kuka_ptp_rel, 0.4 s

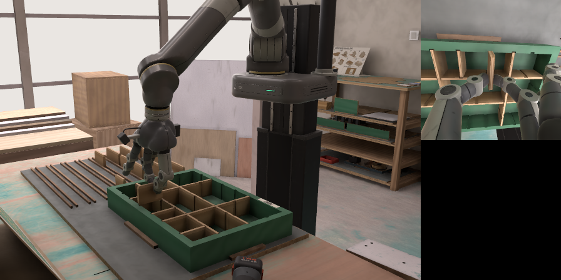R joints -34 57 -34 88 16 55 78, 659 88 119, -2 -11 -99, -20 -97 11, 2, tips 0 -14 175, 30 106 171, 0 11 177, -30 108 170. Torso joints 867. Base. Camera 1335 906 502, -71 -66 -25, -68 73 0

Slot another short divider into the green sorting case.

PTP_REL {A1 0.35, A2 1.04, A3 0.45, A4 -0.37, A5 0.64, A6 -0.80, A7 0.11}
GRIP(0.0)
